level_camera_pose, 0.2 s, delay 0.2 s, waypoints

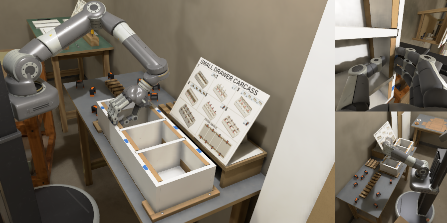R -182 692 1108, -59 74 -32, -65 -68 -36, 22, tips 0 -24 175, 30 21 178, 0 21 178, -30 21 178. Base. Camera 835, 2 50 87, 100 -5 0
R455673527441574468435432464022t500500500i500500500m500500500r500500500 B500500500

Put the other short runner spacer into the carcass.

R454673527441574468435433464032t500495500i500504500m500505500r500505500 B499500500
